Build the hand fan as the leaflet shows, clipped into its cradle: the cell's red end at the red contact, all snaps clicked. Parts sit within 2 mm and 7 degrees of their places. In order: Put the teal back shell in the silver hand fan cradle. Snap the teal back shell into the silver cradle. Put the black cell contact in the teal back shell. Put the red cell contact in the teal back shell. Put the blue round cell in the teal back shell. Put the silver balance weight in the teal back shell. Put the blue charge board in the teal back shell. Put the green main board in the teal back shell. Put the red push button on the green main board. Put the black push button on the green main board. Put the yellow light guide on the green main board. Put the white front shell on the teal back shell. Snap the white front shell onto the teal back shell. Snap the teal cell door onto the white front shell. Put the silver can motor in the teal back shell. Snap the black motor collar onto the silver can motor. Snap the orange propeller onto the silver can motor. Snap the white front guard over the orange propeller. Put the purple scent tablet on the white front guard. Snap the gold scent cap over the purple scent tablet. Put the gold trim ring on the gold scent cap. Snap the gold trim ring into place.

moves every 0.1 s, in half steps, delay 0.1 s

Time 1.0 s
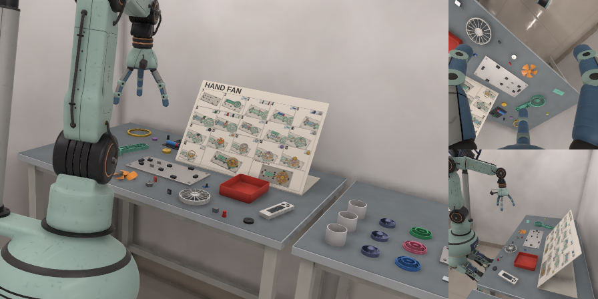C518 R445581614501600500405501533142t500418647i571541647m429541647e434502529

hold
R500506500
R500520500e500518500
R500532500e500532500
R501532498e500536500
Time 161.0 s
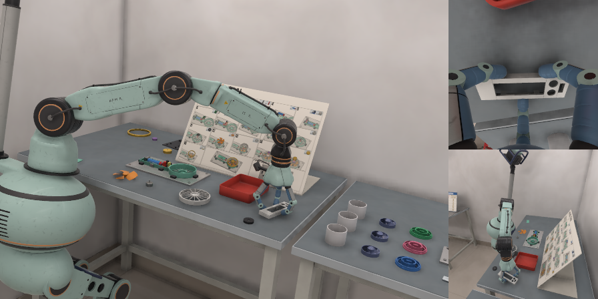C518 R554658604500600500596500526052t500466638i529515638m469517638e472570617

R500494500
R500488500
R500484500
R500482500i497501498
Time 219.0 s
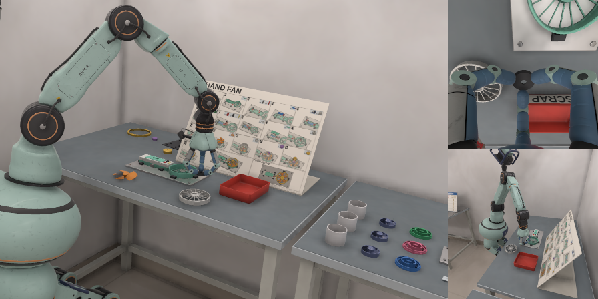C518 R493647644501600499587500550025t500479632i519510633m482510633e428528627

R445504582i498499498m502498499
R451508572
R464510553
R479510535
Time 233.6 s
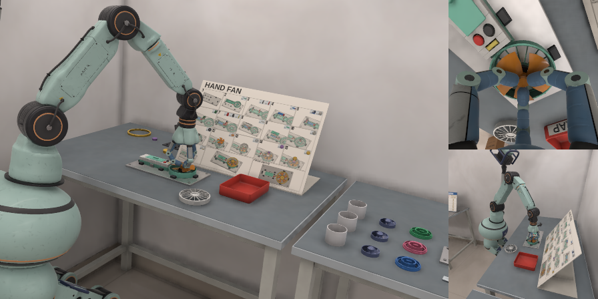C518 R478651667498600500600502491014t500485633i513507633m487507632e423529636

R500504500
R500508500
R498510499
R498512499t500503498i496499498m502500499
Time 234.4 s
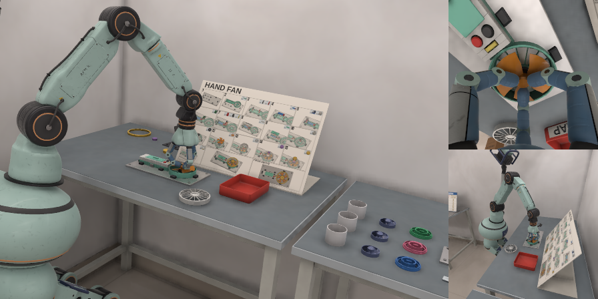C518 R478652667499600500600501491014t500485631i513508632m487508631e424529637

R500520500
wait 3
R500514500
R500508500
R500504500
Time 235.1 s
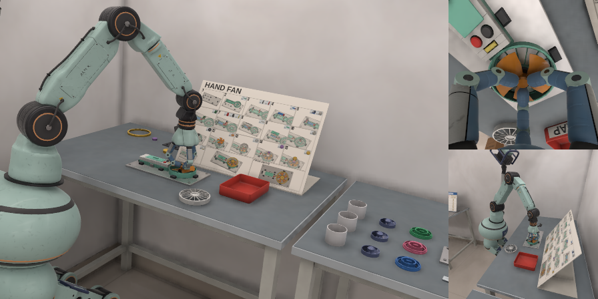C518 R478652667499600500600501491014t500484631i513507632m487507631e424529637

R498500499t500502500i497499499m502499500
Rt500501499i499500499m501500499
Rt500499499i501501499m499501499
Rt500497499i503501499m497501499
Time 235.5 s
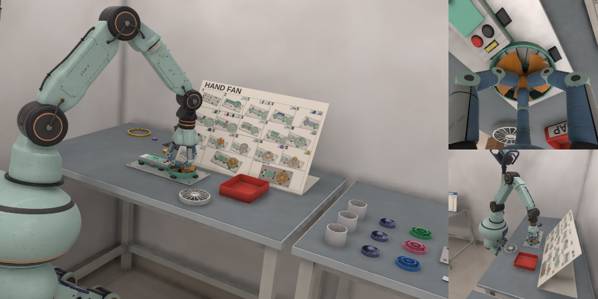C518 R478652667499600500600501491014t500484632i513507633m487507632e424529636

R500500500
Rm498501500
Ri502501500
R500496500t500499501i502501501m499501501
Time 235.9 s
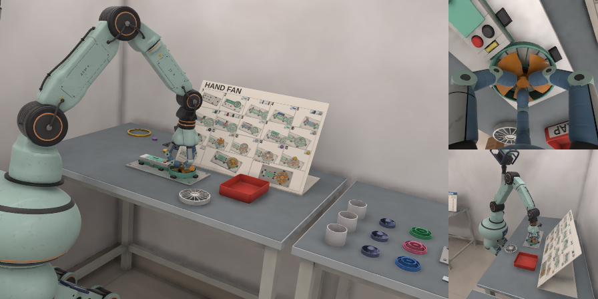C518 R478652667498600500600502491019t500482631i515508632m484508631e424529637

R500490500
R500484500
R501480498i500501500
R500476500
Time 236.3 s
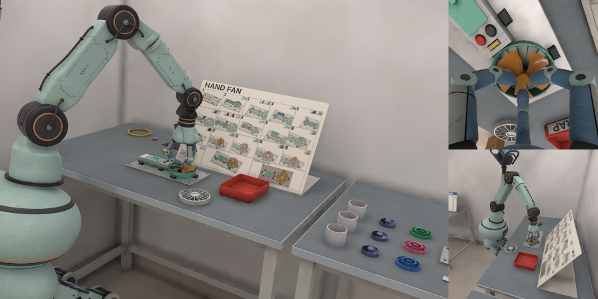C518 R478650667498600500600502491022t500481632i517509633m484509632e423528636

R500476500
R500484500
hold
hold
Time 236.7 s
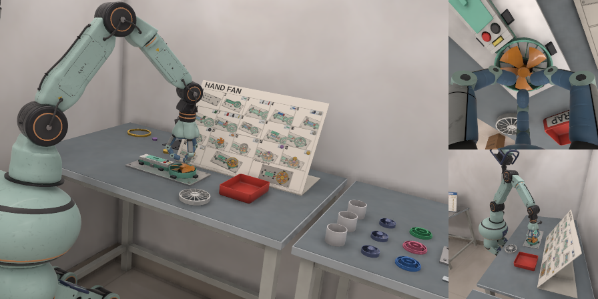C518 R478646666499600500600501491022t500481632i516510633m483509632e421526635

hold
R500472500
R500446500501500498500
R500438500
R500450500499502497500
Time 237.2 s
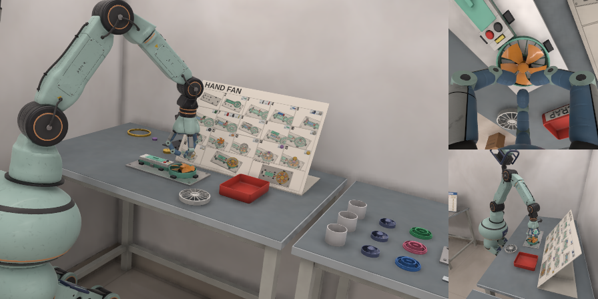C518 R478640667499600500600501491022t500481632i516510633m483509632e418524633

R500472500
R499490502
hold
hold
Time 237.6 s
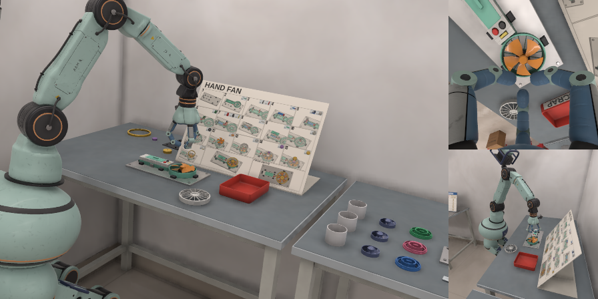C518 R478633667500600500600500490022t500481632i516510633m483509632e415521631

B502500500
B510503500
B524508501
B537513501
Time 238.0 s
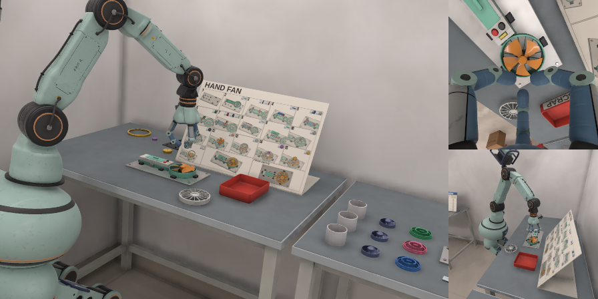C518 R478633668500600500600500490022t500481632i516510633m483509632e415522633

B544515501
B543514501
B532510501
B515505500
